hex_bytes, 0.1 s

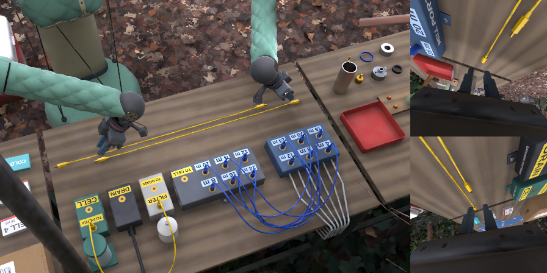R -311 1205 701, -54 82 -22, 26 -9 -96, 21. L 321 1205 932, 54 82 18, -43 9 90, 24. Camera 1305, 2 85 53, 100 -2 0

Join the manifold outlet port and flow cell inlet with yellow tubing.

87E7CF8818057D379ACF981D8298D87EE7B9852C8A
